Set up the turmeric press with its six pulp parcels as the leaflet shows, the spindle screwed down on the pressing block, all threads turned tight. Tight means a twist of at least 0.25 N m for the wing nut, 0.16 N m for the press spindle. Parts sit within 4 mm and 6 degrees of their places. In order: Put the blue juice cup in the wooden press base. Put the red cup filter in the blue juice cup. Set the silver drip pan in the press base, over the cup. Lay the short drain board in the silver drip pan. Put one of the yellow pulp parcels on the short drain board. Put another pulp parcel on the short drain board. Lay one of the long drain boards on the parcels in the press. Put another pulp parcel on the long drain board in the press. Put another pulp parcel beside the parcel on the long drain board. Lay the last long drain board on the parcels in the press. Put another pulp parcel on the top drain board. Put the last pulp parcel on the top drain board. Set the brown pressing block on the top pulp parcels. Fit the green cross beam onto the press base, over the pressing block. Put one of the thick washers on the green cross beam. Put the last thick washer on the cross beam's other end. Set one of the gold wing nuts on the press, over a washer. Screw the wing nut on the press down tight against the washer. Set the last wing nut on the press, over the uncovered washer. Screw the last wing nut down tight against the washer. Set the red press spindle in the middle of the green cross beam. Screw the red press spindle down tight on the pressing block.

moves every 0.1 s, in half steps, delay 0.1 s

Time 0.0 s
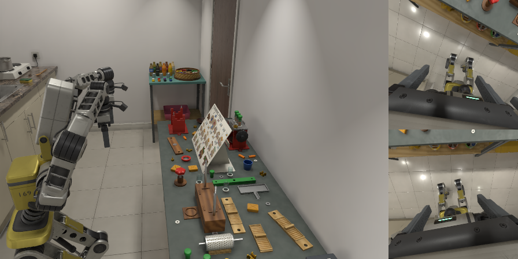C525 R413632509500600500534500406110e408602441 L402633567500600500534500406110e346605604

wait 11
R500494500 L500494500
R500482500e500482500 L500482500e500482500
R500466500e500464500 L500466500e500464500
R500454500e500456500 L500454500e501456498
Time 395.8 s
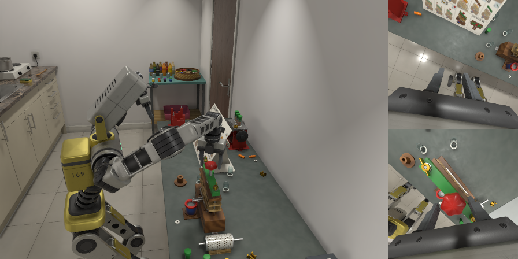C525 R522661506500600500595500469067e483600445 L446643599528596510533500406044e389628640

R500500500500492500500
R500500500500456500500
R501500498500418500500
R501500498500402500500e509516493
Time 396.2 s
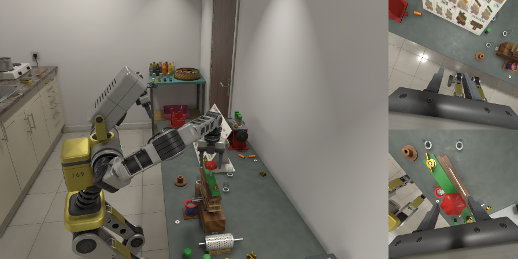C525 R522661506500600500600500501067e485603444 L446643599528596510533500406044e389628640

R500502500500398500500
R499500502500398500500
R500500500500398500500
R500500500500398500500
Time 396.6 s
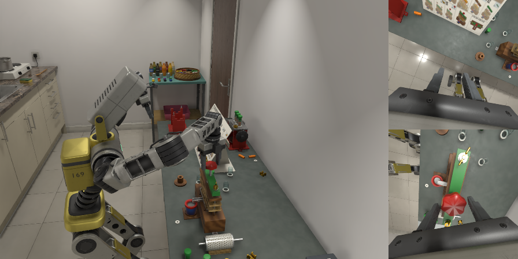C525 R522661506500600500570500571067e487607443 L446643599528596510533500406044e389628640

R500500500500400500500e508514496
R500500500500400500500
R500500500500398500500
R500502500500398500500
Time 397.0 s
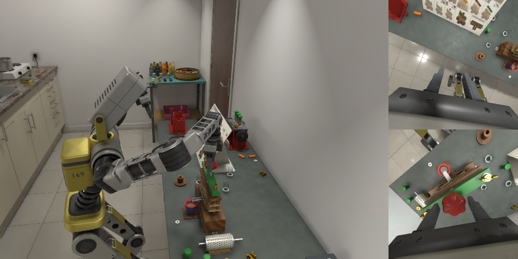C525 R522661506500600500510500599067e489609442 L446643599528595510533500406044e389628640

R500500500500398500500
R500500500500398500500e505510498
R500500500500398500500
R500500500500398500500
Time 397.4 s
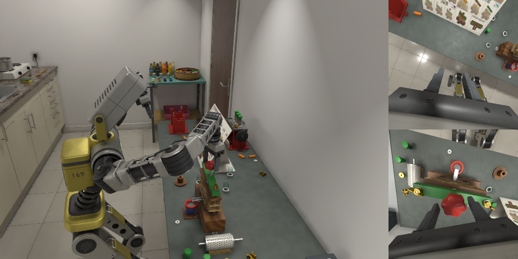C525 R522661506500600500437500578067e490613441 L446643599528595510533500406044e389628640

R500500500500398500500
R500500500500400500500
R500500500500400500500e503508499
R500500500500398500500
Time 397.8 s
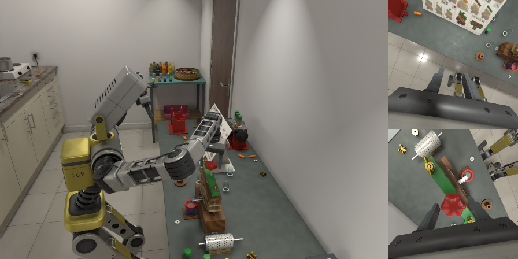C525 R522661506500600500401500511067e492617441 L446643599528596510533500406044e389628640

R500500500500398500500
R500500500500398500500
R500500500500398500500
R500500500500398500500e504508501
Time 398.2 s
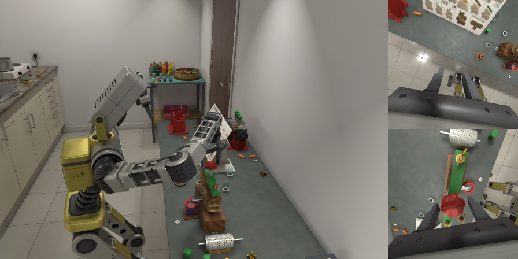C525 R522661506500600500422500438067e493619441 L446643599528596510533500406044e389628640

R500500500500398500500
R500500500500398500500
R500502500500400500500
R500500500500400500500e504508501
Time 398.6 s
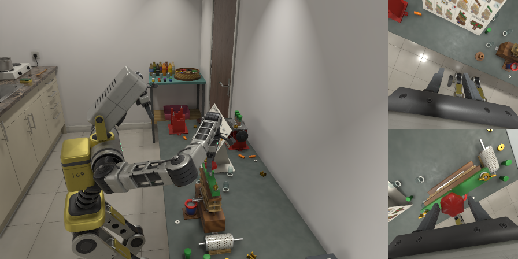C525 R522661506500600500488500401067e494622441 L446643599528596510533500406044e389628640

R500500500500406500500
R500500500500440500500
hold
hold
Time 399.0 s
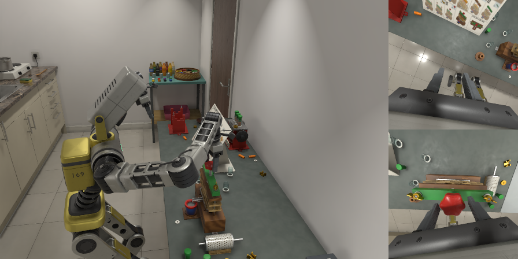C525 R522661506500600500542500409067e495624441 L446643599528596510533500406044e389628640

R500500500498500499495
hold
hold
R500500500500502500495
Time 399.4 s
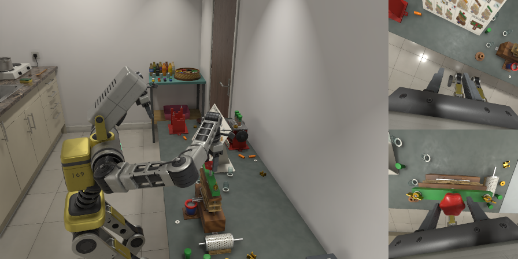C525 R522661506500600499542499409062e495624441 L446643599528596510533500406044e389628640

hold
R501500498500500500495
hold
hold
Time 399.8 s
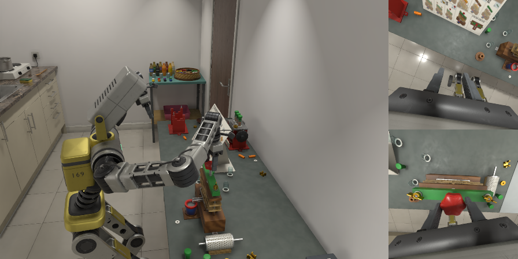C525 R522661506500600500542500409055e495624441 L446643600528596510533500406044e389628640

R501500498500508500495
R501500498500546500500
R501500498500588500500e494488498
R501500498500608500500
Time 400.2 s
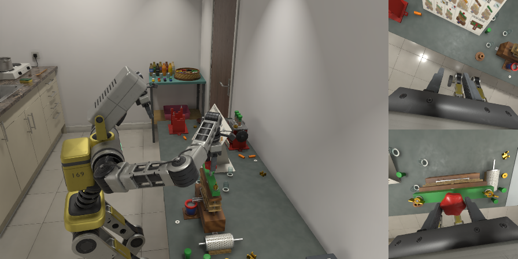C525 R522661506500600500509500400055e495623441 L446643600528596510533500406044e389628640

R501500496500610500500
R501500496500610500500
R501500496500612500500e493484495
R501500496500612500500
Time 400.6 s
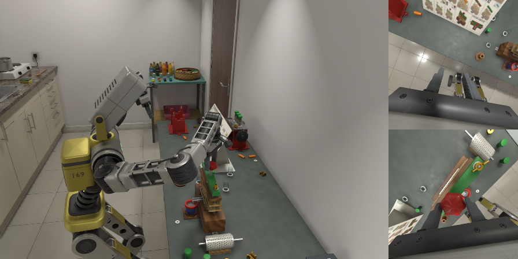C525 R522662506500600500432500426055e494620441 L446643600528595510533500406044e389628640

R501500496500612500500
R502500494500612500500
R500500494498610499500e492482499
R500500494498610499500
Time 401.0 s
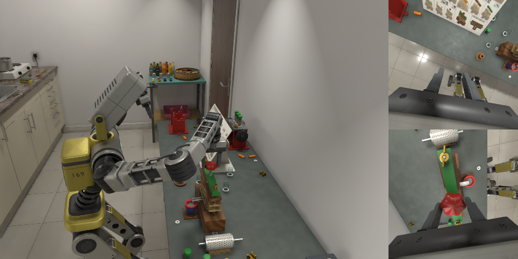C525 R522662506500600501400500501055e492617441 L446643600528596510533500406044e389628640

R500500494498612499500
R499500496498612499500
R498500495498610499500e491480501
R498500495498610499500
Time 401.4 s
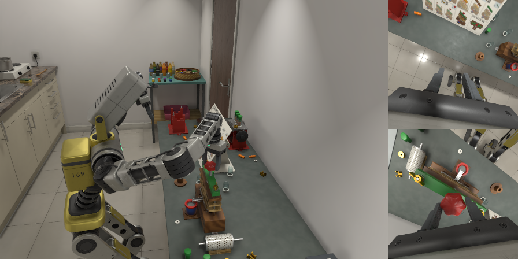C525 R523662506500600501426500568055e492615441 L446643600528596510533500406044e389628640

R498500495497612501500
R498500495499612502500
R497500497499610502500e488478504
R497500497499610502500
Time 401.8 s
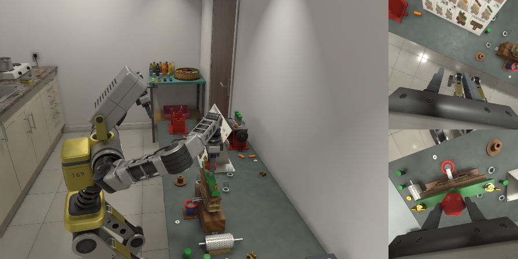C525 R523662506500600500511500599055e489610442 L446643600528596510533500406044e389628640

R497500497499612502500
R497500497500612500500
R497500497500610500500
R498500499499610502500e487476508
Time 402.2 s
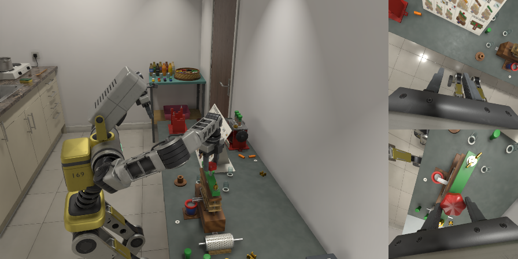C525 R523662506500600500582500558055e487607443 L446643600528596510533500406044e389628640

R498500499499610502500
R498500499500610500500
R498500499500602500500
R500500500500564500500
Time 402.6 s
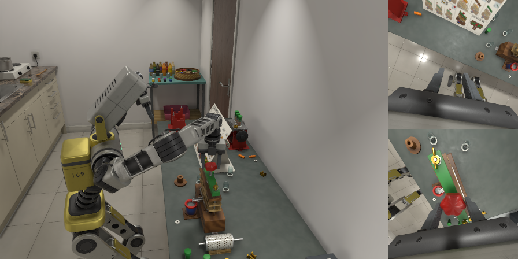C525 R522663506500600500598500480055e484602444 L446643599528596510533500406044e389628640

R500500500500522500500
hold
hold
R501500498500500500512
hold
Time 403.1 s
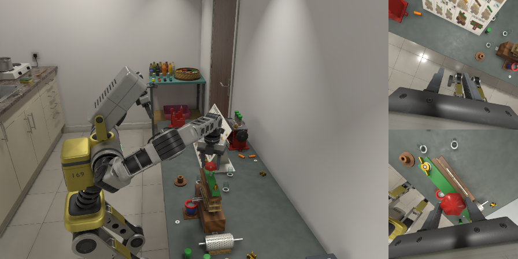C525 R522663506500600500596500470055e484601445 L446643599528596510533500406044e389628640

hold
hold
R499500502500476500500
R499500502500436500500
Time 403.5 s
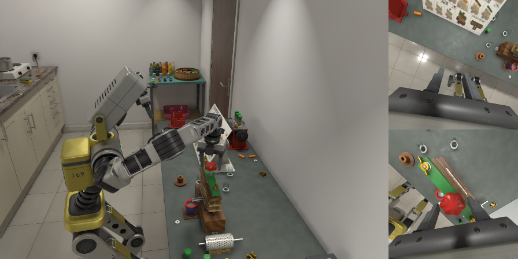C525 R522663506500600500596500470067e484601445 L446643599528596510533500406044e389628640

R500500500499408502500
R501500498500400500500
R500500500500398500500e508514494
R500500500500398500500
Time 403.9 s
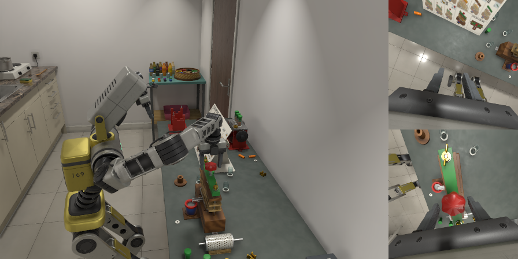C525 R522662506500600500595500531067e486605443 L446643599528596510533500406044e389628640

R500500500500398500500
R500500500500398500500
R500502500500398500500
R500500500500400500500
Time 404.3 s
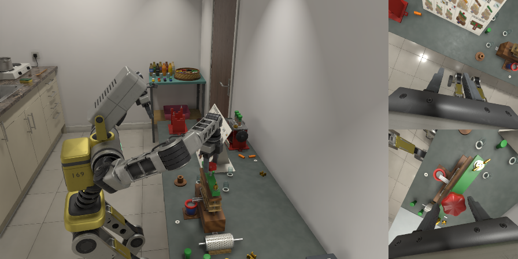C525 R522662506500600500537500593067e489610442 L446643599528595510533500406044e389628640

R500500500500400500500e505510498
R500500500500398500500
R500500500500398500500
R500500500500398500500
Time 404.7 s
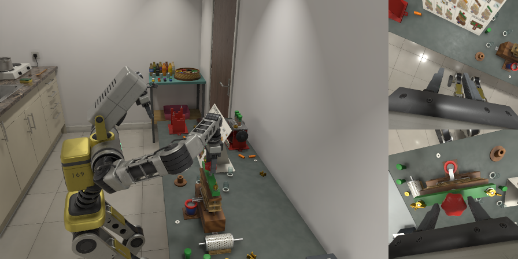C525 R522662506500600500461500592067e491613441 L446643599528595510533500406044e389628640

R500500500500398500500
R499500502500398500500e504510499
R500500500500400500500
R500500500500400500500
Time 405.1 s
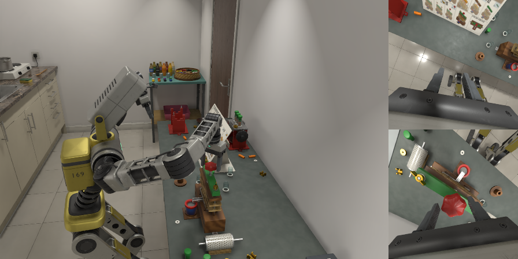C525 R522662506500600500408500538067e492616441 L446643599528596510533500406044e389628640

R500500500500398500500
R500500500500398500500
R500500500500398500500e503508499
R500502500500398500500
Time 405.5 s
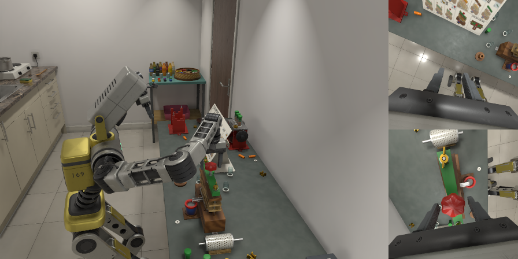C525 R522662506500600500404500472067e493619441 L446643599528596510533500406044e389628640

R500500500500398500500
R500500500499400502500
R500500500499400502500e504508501
R500500500500398500500
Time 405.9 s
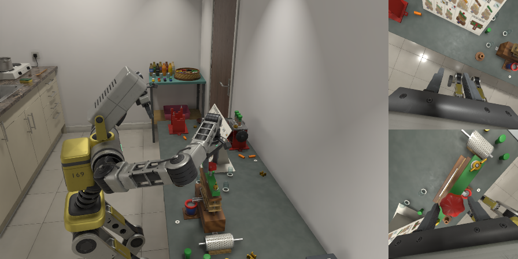C525 R522663506500600500460500408067e494622441 L446643599528596510533500406044e389628640

R500500500500398500500
R500500500500398500500
R500500500500422500500
R500500500500464500500
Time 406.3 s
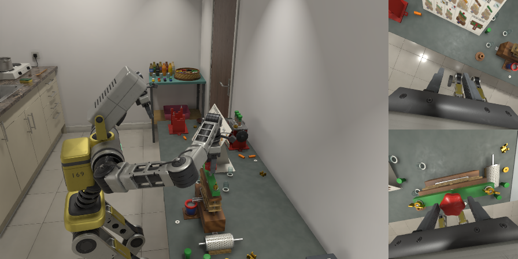C525 R522663506500600500534500406067e495625441 L446643599528596510533500406044e389628640

R500500500
R500500500500500500500
R500500500500500500495
hold
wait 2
